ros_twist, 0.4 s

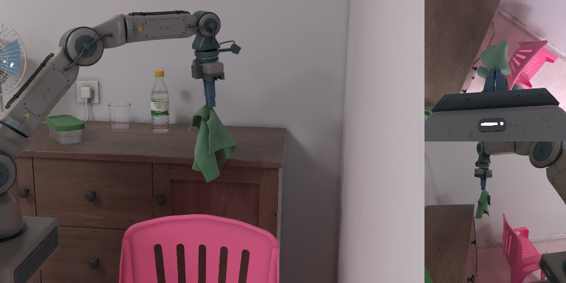R 445 -493 992, 5 -7 -100, -83 -56 0, 3. Camera -1379 -755 1385, 95 13 -27, 14 -99 0

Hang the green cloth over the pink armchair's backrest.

twist: {linear: {x: -0.129, y: -0.008, z: -0.191}, angular: {x: 0.08, y: 0.08, z: 0.01}}
gripper: {position: 0.000}
